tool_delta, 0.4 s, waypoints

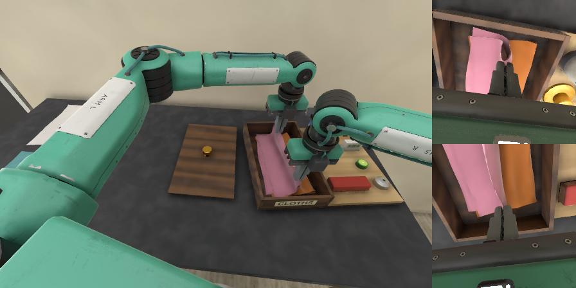R 223 437 304, -2 100 0, 100 2 4, 2. L 212 439 495, 0 100 1, 100 0 3, 2. Base. Head 20 46. Camera 517, 0 72 69, 100 0 0

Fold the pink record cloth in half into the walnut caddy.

R501524524500500500498 L500523525500500500501 B500500500
